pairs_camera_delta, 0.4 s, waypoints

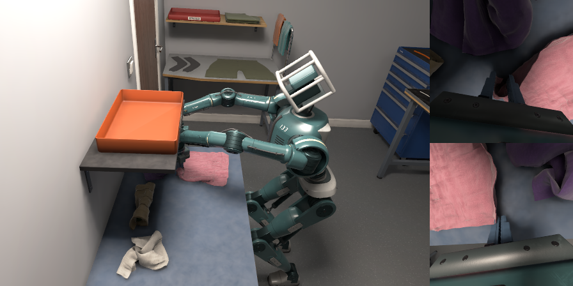R -183 29 1716, 11 91 41, -99 11 3, 2. L -185 139 1554, -7 83 55, 78 -30 56, 25. Base. Camera 1028, 6 -83 -56

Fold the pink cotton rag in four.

R: position x=+0 y=+0 z=+0 grip=-2 | L: position x=+0 y=-6 z=-5 rotation rx=-0.1 ry=+1.4 rz=+1.0 | base forward=+0 left=+0 turn_left=+0.0
